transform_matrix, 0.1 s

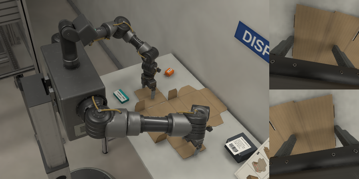R 576 -250 903, 0 5 -100, 6 -100 -5, 104. L 549 206 903, 0 -6 -100, 6 -100 6, 105. Base. Camera -131 -946 2260, 32 63 -71, 91 -42 4
right matrix: 0.998 0.061 -0.004 0.576 0.061 -0.997 0.053 -0.250 -0.001 -0.053 -0.999 0.903; gripper: 0.104
left matrix: 0.998 0.063 0.004 0.549 0.063 -0.996 -0.057 0.206 0.001 0.057 -0.998 0.903; gripper: 0.105
base: 0.000 0.000 0.000

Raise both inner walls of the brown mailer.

right matrix: 0.998 0.062 -0.004 0.576 0.063 -0.996 0.063 -0.243 0.000 -0.063 -0.998 0.918; gripper: 0.103
left matrix: 0.998 0.062 0.006 0.550 0.062 -0.996 -0.069 0.200 0.002 0.069 -0.998 0.919; gripper: 0.104
